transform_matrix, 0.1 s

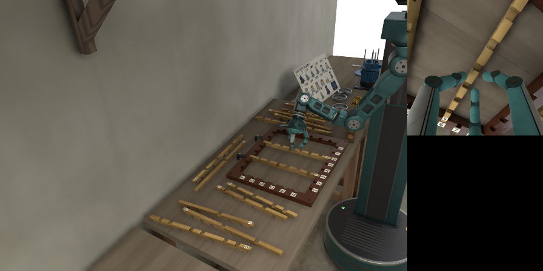R 245 -397 47, 5 0 -100, -100 0 -5, 35, tips 0 -27 152, 22 13 152, -22 13 152. Base. Camera 1661 164 1072, -66 -55 -52, -58 81 -12
matrix: -0.004 -0.999 0.051 0.245 -1.000 0.004 0.000 -0.397 -0.001 -0.051 -0.999 0.047; gripper: 0.035; thumb: 0.000 -0.027 0.152; index: 0.022 0.013 0.152; middle: -0.022 0.013 0.152
base: 0.000 0.000 0.000

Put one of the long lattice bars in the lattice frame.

matrix: -0.004 -0.999 0.048 0.260 -1.000 0.005 0.002 -0.418 -0.002 -0.048 -0.999 0.070; thumb: 0.000 -0.026 0.152; index: 0.023 0.013 0.152; middle: -0.023 0.013 0.152
